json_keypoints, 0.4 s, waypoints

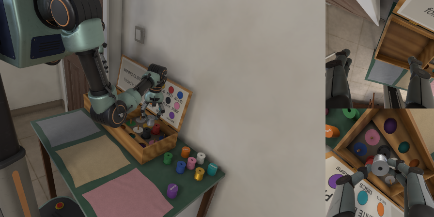R 443 -288 160, 0 0 -100, -57 82 1, 32, tips 0 -25 145, 12 24 146, -12 23 147. L 559 188 258, 0 0 -100, 0 -100 0, 126, tips 0 75 145, 12 -74 147, -12 -74 147. Base. Camera -342 -724 736, 78 38 -50, 50 -86 13
{"right": {"points": [443.6, -288.8, 280.1, 458.0, -309.4, 159.9, 428.3, -267.1, 160.2], "thumb": [0.0, -25.2, 145.5], "index": [11.5, 23.7, 146.0], "middle": [-11.5, 23.3, 146.9]}, "left": {"points": [558.9, 188.1, 378.0, 558.8, 115.2, 257.9, 558.7, 261.3, 258.1], "thumb": [0.0, 75.2, 145.4], "index": [11.5, -74.1, 146.5], "middle": [-11.5, -74.1, 146.5]}, "base": [0.0, 0.0, 0.000]}

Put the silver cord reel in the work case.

{"right": {"points": [526.7, -176.5, 270.6, 537.0, -191.1, 150.6, 516.0, -161.1, 150.7], "thumb": [0.0, -14.3, 142.5], "index": [11.5, 16.9, 144.1], "middle": [-11.5, 13.5, 144.1]}, "left": {"points": [559.3, 189.0, 377.6, 559.0, 115.9, 257.6, 559.0, 262.0, 257.6]}, "base": [-0.1, 0.0, 0.000]}
